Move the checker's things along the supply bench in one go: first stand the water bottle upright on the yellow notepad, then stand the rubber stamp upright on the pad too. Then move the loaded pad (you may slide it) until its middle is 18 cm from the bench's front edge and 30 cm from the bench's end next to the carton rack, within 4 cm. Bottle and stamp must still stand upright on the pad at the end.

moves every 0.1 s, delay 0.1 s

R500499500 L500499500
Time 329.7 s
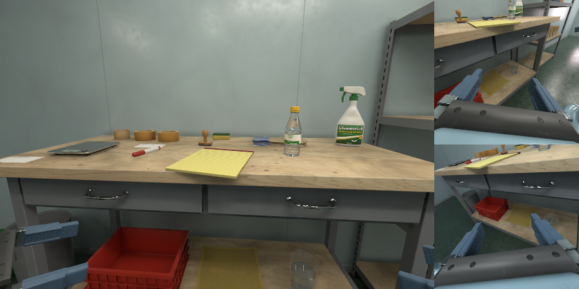C511 R572561313451531582586502551094e579568193 L438563326571522567563522425094e419562212

R500497500 L500497500
R500492500e500493500 L500491500e500493500
R500484500e500484500 L500484500e500484500
R500476500e500477500 L500477500e500477500
R500472500e500476501 L500473500e500476501
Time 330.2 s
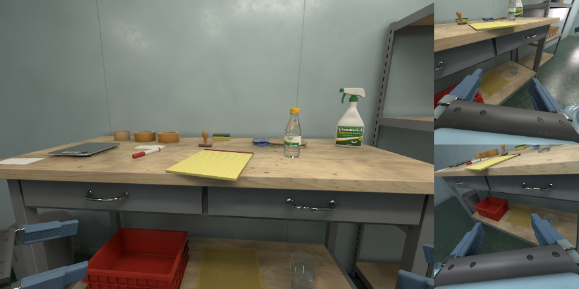C511 R572560313451531582586502551094e579568193 L438562326571522567563522425094e419562212

R500470500e499475502 L500470500e501476501
R500474500e499477501 L500473500e500477501
R500477500e500478500 L500476500e500478500
R500478500e501479500 L500478500e500478500
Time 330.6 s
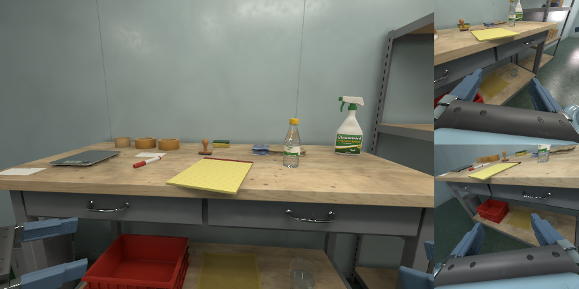C511 R573559313451531582586502551094e579567193 L438561326571522567563522425094e420562212

R500478500e500479500 L500479500e500479500
R500478500e500478500 L500478500e500479500
R500479500e500479500 L500478500e499479500
R500478500e500478500 L500477500e500478500
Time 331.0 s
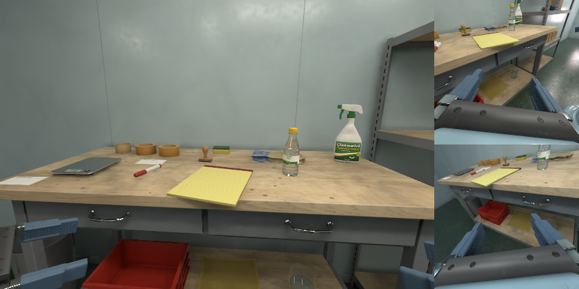C511 R573559313451531582586502551094e579567193 L438561326571522567563522425094e420562212

R500479500e500479499 L500480500e500479499
R500483500e501480498 L500484500e499479498
L500491500e499487499
hold
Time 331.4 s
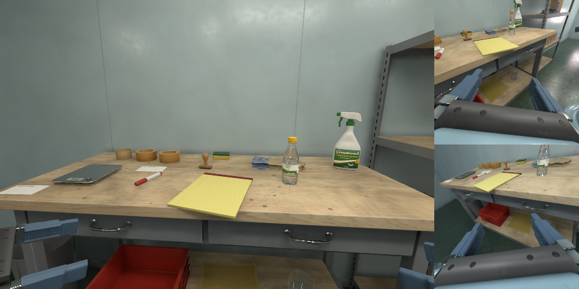C511 R573560313451531582586502551094e579568193 L438562326571522567563522425094e419562212

hold
hold
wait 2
L500500501500500501500
L501503507500499504500
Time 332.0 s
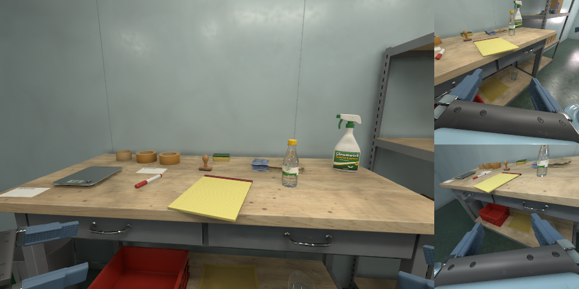C511 R573561313451531582586502551094e579568193 L438563326571522567563522425094e419562212

L502509515501498508500e496497507
L503515524502496513500e493496512
L505520532504495518500e492495516
L507521539506495523500e492493521
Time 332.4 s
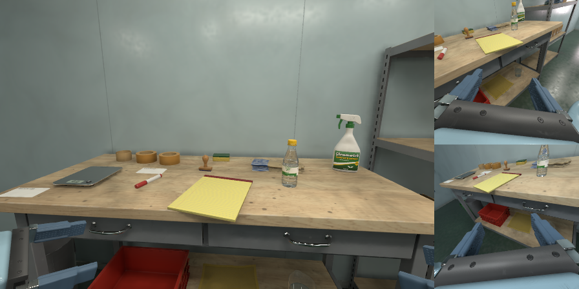C511 R573561313451531582586502551094e579568193 L439567332567528569562529427094e418561215

L509521545510496528500e492491526
L513516548514497531500e493490530
L521509551520499535500e495490533
L532497550525502536500e497490535
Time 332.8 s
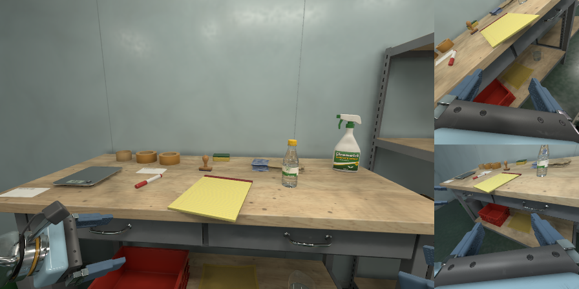C511 R573561313451531582586502551094e579568193 L443575349551540576550559436094e415557225

L546485547531505536500e500490537
L561474539537509535500e503490538
L565473527536511528500
L550484513527509515500e503495525
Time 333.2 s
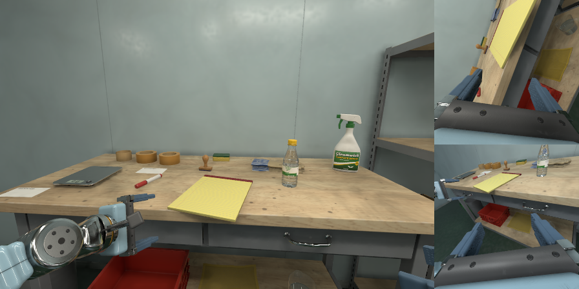C511 R573561313451531582586502551094e579568193 L460571368538528588508594467094e415553240

R499498499 L534497504518507505500e501498517
L527505496511509498500e499499512
L526509492507511496500e499500510
L528510487505513496500e499500509
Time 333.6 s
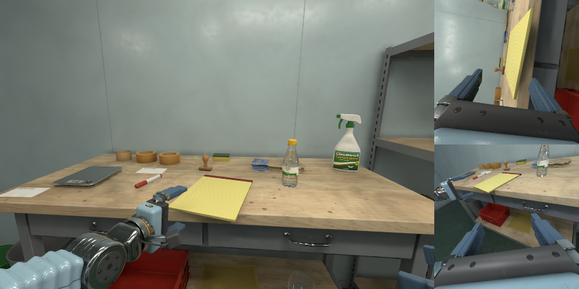C511 R572561313451531582586502551094e579568193 L476568371546507588494600495094e415552248

L529511484503514497500e499500508
L528511482502514497500e500499508
L524511482500513498500
L519510484499511498500
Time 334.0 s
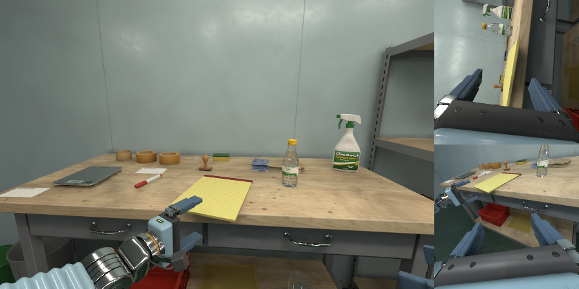C511 R572561313451531581586502551094e579568193 L488573365562500578498600501094e415552251

L514507487499509499500
L508504493
L503500497500502500500
hold
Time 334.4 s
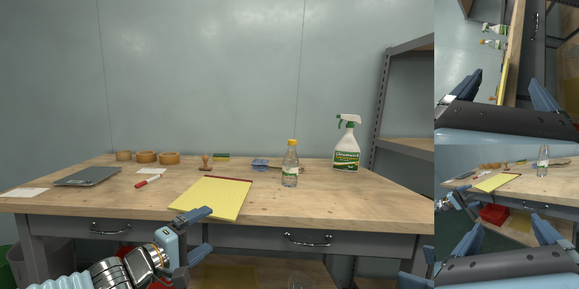C511 R572561313451531581586502551094e579568193 L494577360571500570500600500094e415552253

hold
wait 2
L499498499
hold
hold
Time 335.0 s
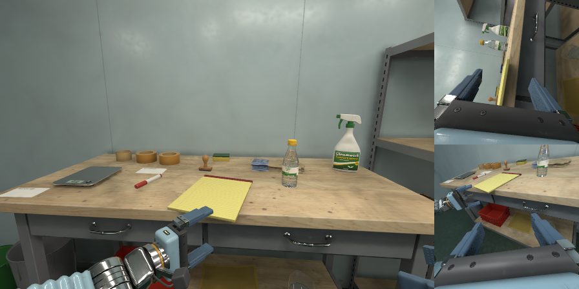C511 R572561313451531581586502551094e579568192 L494577360571500570500600500094e415552253

hold
L507498508500500500460
L514498516500500500460
L520499522500499500460
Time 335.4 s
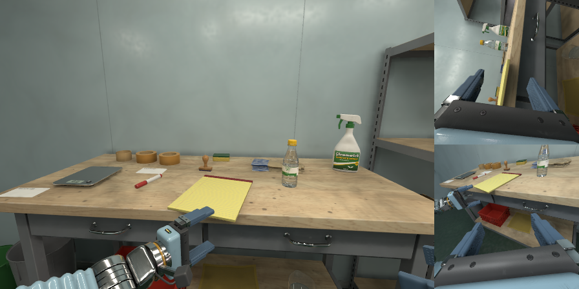C511 R572561313451531582586502551094e579568193 L496576362571500570500600500080e416551254

L521499522500499500463
L521499521
L518499518
L514499514
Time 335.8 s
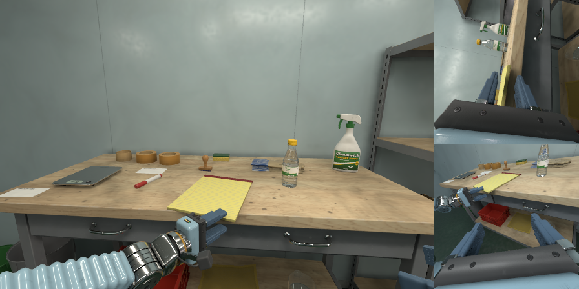C511 R572561313451531582586502551094e579568192 L504577371571501570500600499036e423549264

L511498511
L506498506
hold
hold
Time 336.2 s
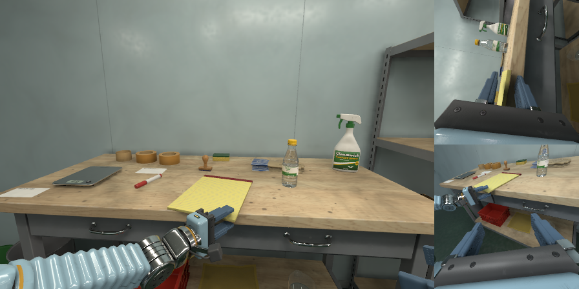C511 R572561313451531582586502551094e579568192 L508577375571501570500600500036e427549269

hold
hold
L500498499500500500464
hold
hold
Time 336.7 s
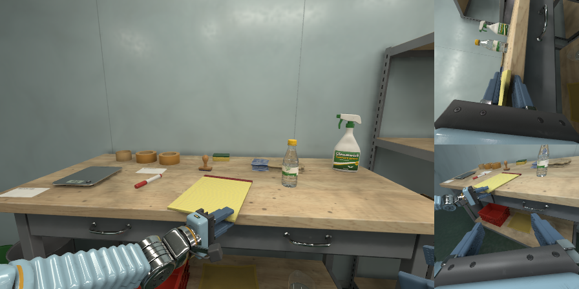C511 R572561313451531581586502551094e579568192 L508577375571501570500600500019e427549269

hold
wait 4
L499497499
hold
hold
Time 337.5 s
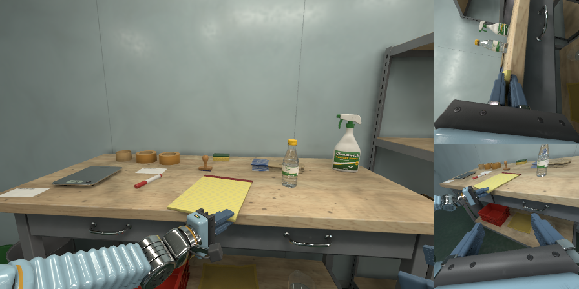C511 R572561313451531581586502551094e579568192 L508577375571501570500600499012e427549269

hold
L499490499499500496500
L498482500498500491500
L497472500496500487500
L496466501495500484500
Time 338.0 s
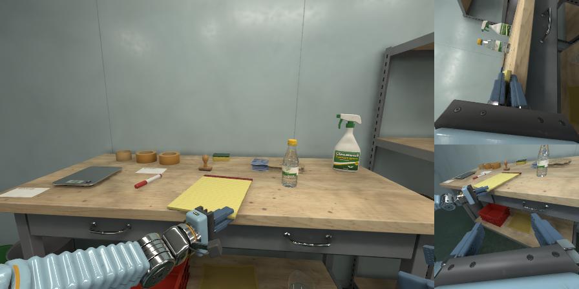C511 R572561313451531581586502551094e579568192 L508574375571498570505600497012e427549269

L495462501494499482500
L493462502494499481500
L494463503494499481500
L496464505494498481500
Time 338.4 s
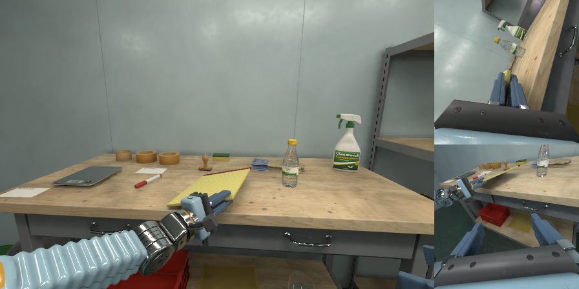C511 R572561313451531581586502551094e579568192 L506561376569488572528595489012e425549267

L502466506495496481500
L506469507495494482500
L510471508496493482500
L513474509496492482500
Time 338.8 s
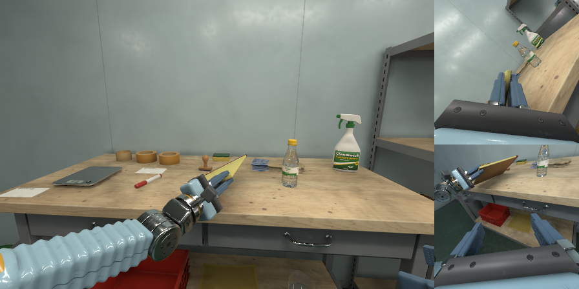C511 R572561313451531582586502551094e579568192 L506548378561478576552584483012e427549268

L514477510497492482500
L515479511497491483500
L514480511497490483500
L514481512498490483500
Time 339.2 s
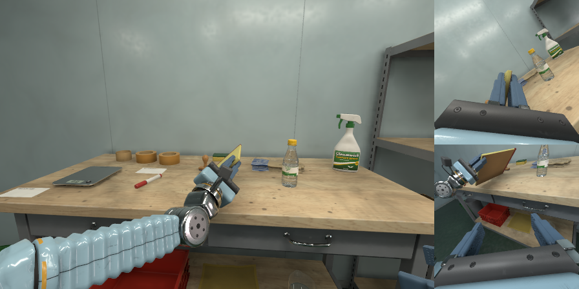C511 R572561313451531582586502551094e579568192 L512538383545469584573567486012e434548273

L513483513499490483500
L512485513499491483500
L510486513500491482500
L508487513500491482500
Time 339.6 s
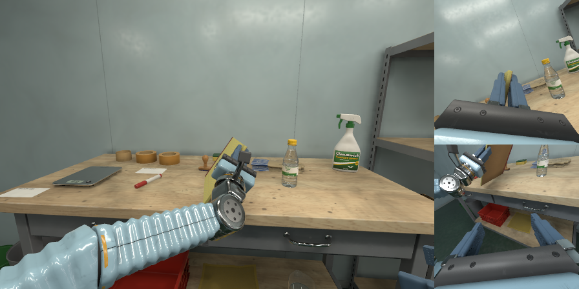C511 R572561313451531582586502551094e579568192 L517532388525463590587548496012e446549279

L504489512501491481500
L500491511501492481500
L496494509502495482500
L494496507501497484500
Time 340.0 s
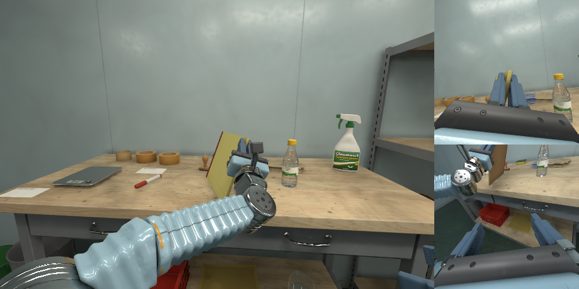C511 R572561313451531582586502551094e579568192 L519528394503458591596525509012e458551286

L493497505500498486500
L493496502500498490500
L496498500500499494500
hold
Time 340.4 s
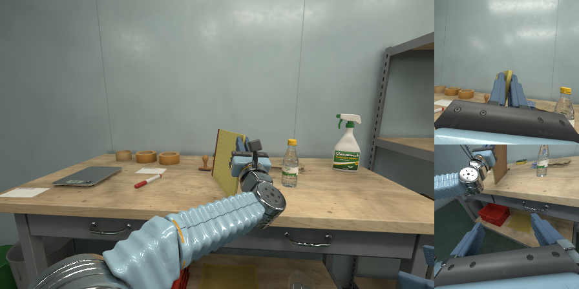C511 R572561313451531582586502551094e579568192 L517527396491457590599507513012e463554289

hold
hold
L505498509500504501500
L511498520500508503500
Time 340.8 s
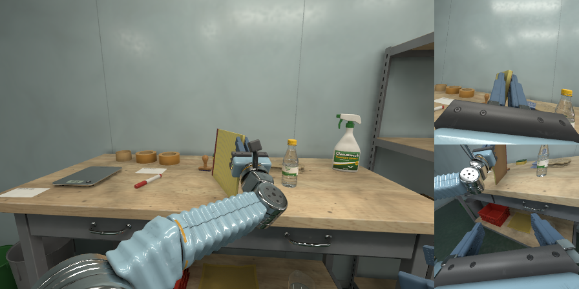C511 R572561313451531581586502551094e579568192 L517527396490457590599506514012e463554290

L513499531501509504500
L509499535501506504500
L501500535501501504500
L492499531501495503500
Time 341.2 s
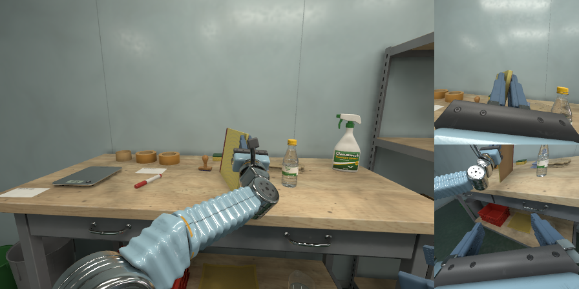C511 R572561313451531582586502551094e579568192 L522527407500457590599510504012e466558296

L483498529501491502500e519519519
L480498528502489502500
L479498527502488502500
L479498526502488502500
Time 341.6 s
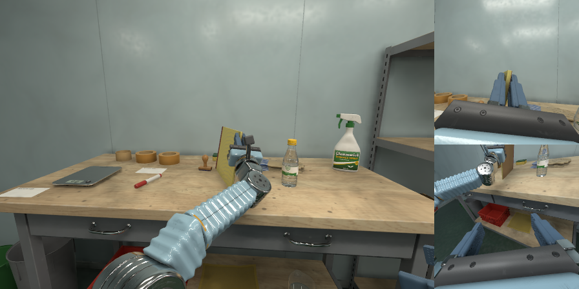C511 R572561312451531582586502551094e579568192 L517527420493456589598513514012e473565304

L482498522501490501500
L485498516501492501500
L491498508
hold
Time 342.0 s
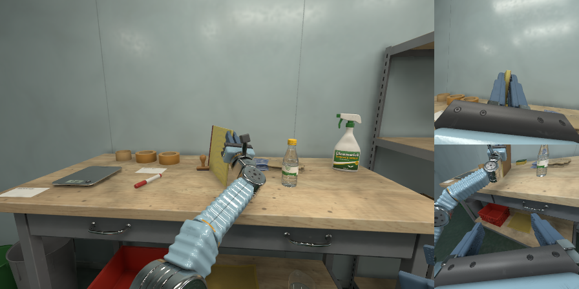C511 R572561312451531582586502551094e579568192 L510527429482454587595515527012e479577313

hold
hold
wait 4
L494497503500501500500
L489497507500503500500
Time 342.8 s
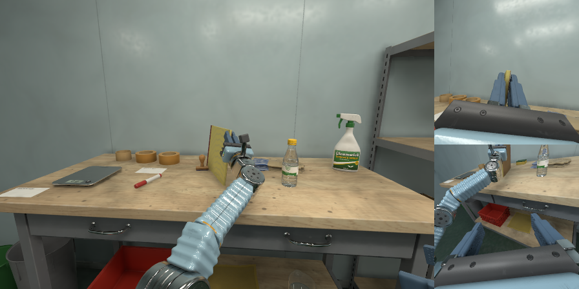C511 R572561312451531581586502551094e579568192 L509527430481454587595515529012e480578314

L487497506500501500500
L488498499500496500500
L490498492500491500500
L490498487500488500500
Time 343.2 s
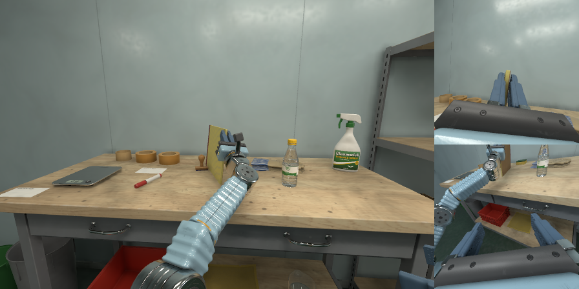C511 R572561312451531581586502551094e579568192 L505527432480454587594515529012e478578315

L490498485500487500500
L490498485500487500500
L491498486501489501500
L492497487501491501500
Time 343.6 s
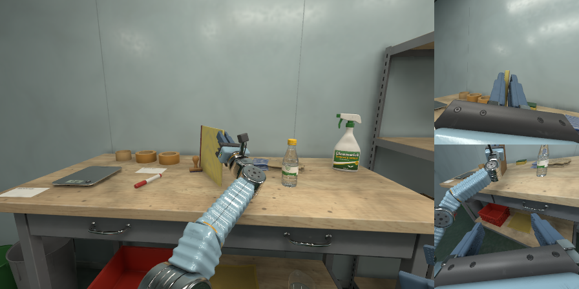C511 R572561312451531581586502551094e579568192 L502527427466455582588514544012e481578314

L494497489501493501500
L495497492500495500500
hold
hold
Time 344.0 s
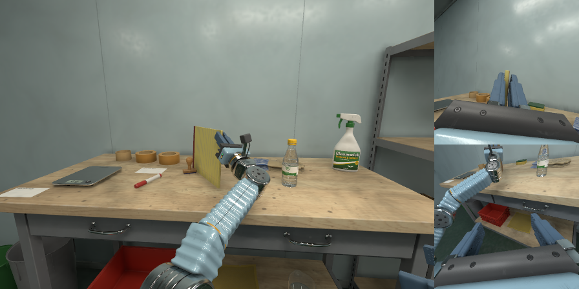C511 R572561312451531581586502551094e579568192 L500527423460454579585514551012e482578313

hold
L499499499501499501500
hold
hold
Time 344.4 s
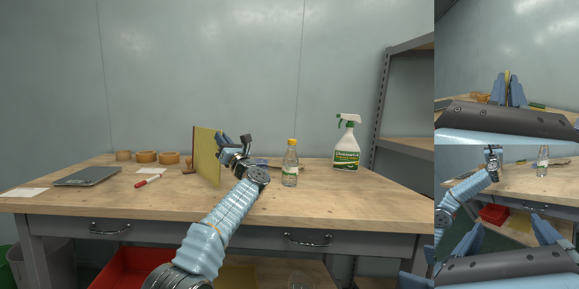C511 R572561312451531581586502551094e579568192 L500527423459454579584515552012e482578313

hold
L497498495500497500500
L496498491500494500500
L494498486500491501500
L492498484501489501500
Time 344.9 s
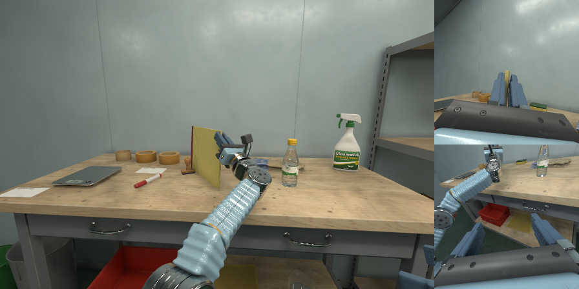C511 R572561312451531581586502551094e579568192 L500527422457454578583514555012e483579313

L491498483501489501500
L492499483501489501500
L492498484500491501500
L493498486500492500500
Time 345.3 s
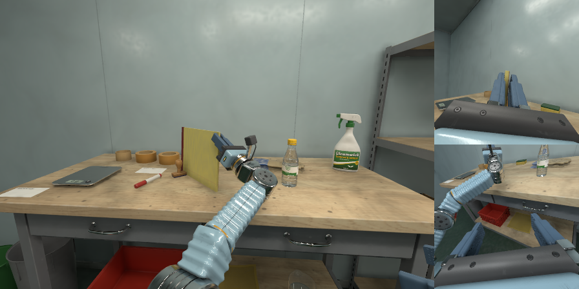C511 R572561312451531581586502551094e579568192 L497527416447453571574515565012e485578312

L494498490500494500500
L496498492501495501500
hold
hold
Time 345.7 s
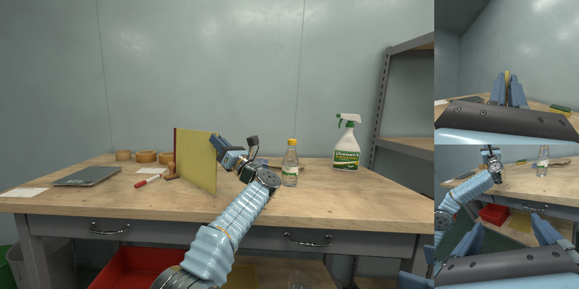C511 R572561312451531581586502551094e579568192 L496527412441453566569515571012e485578311

hold
hold
L500498498501504499500
L501497498501508498500
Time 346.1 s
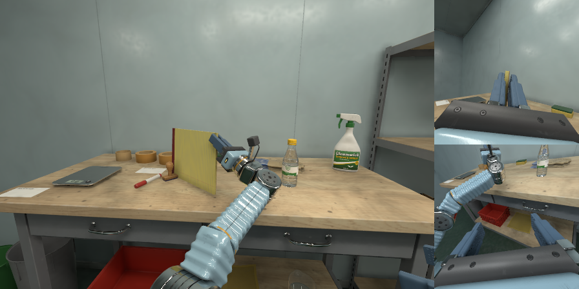C511 R572561312451531581586502551094e579568192 L496527412441453565568515572012e485578311

L503497497502514497500
L506497497502517497500
L509497496501519499500
L512498497498518502500
